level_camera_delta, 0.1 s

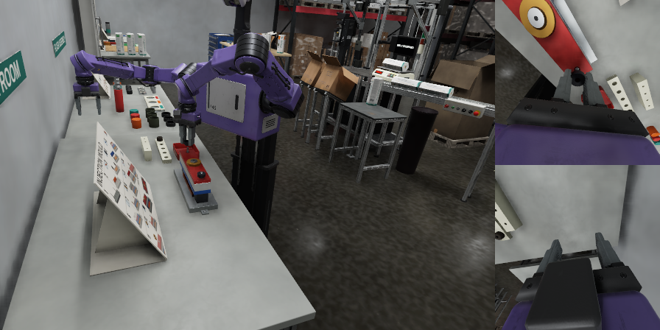R -656 457 1357, 0 100 0, -93 0 -37, 66. L -196 478 1156, 0 100 0, -92 0 40, 25. Base. Camera 635, 3 44 90, 100 -8 0

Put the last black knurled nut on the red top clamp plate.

R501500500 L501504499500500500475 B500500500
